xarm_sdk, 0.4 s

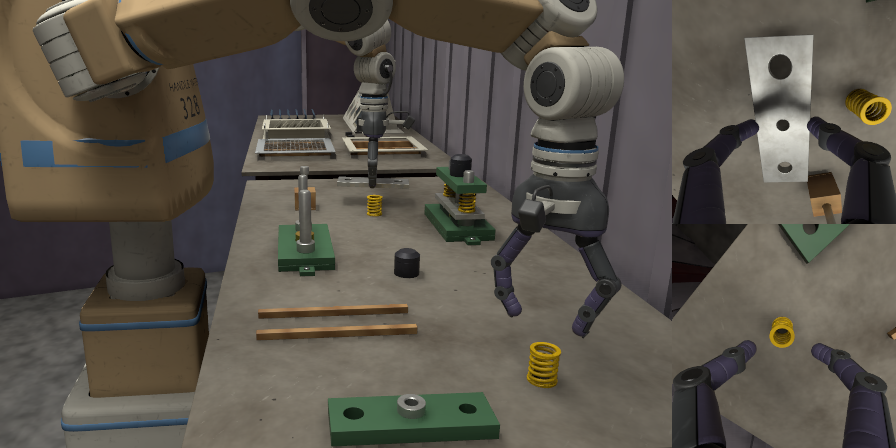R 500 -437 80, 0 0 -100, -69 72 0, 55, tips 0 -36 146, 0 35 147. L 444 309 55, 0 -1 -100, -19 -98 1, 47, tips 0 31 146, 0 -33 146. Base. Camera 214 -995 360, 11 95 -30, 99 -11 0
right.set_servo_cartesian([499.9, -436.8, 80.1, 179.9, -0.1, -136.3])
right.set_gripper_position(367)
right.move_thumb(0.0, -35.7, 145.9)
right.move_index(0.0, 35.4, 146.5)
left.set_servo_cartesian([444.1, 309.1, 54.9, 179.7, 0.0, -11.2])
left.set_gripper_position(317)
left.move_thumb(0.0, 31.1, 145.5)
left.move_index(0.0, -32.5, 146.0)
base.move(0.0, 0.0, 0.0)

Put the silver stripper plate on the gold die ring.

right.set_servo_cartesian([499.8, -436.8, 80.2, 180.0, -0.1, -136.3])
right.set_gripper_position(370)
right.move_thumb(0.0, -35.9, 145.9)
right.move_index(0.0, 35.7, 146.6)
left.set_servo_cartesian([443.2, 308.0, 62.4, 179.6, 0.0, -11.7])
left.set_gripper_position(218)
left.move_thumb(0.0, 0.6, 134.6)
left.move_index(0.0, 11.6, 126.9)
base.move(0.2, 0.1, 0.0)
